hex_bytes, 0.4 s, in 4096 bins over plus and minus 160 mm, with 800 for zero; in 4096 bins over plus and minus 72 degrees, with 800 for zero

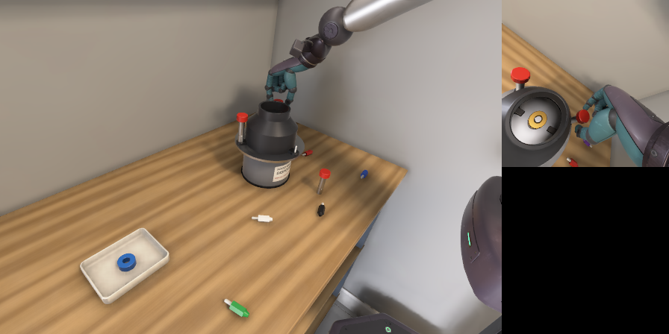R 103 292 726, 2 100 0, -74 1 67, 20, tips 15 22 124, 15 71 125, 7 43 70, -10 41 63, -22 40 56. Base. Camera 483, 5 58 81, 100 -8 0

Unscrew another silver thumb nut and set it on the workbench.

7F98097E87FE7FAB8ACB68008008008008008007F380181B80180481E7FE800812800800800
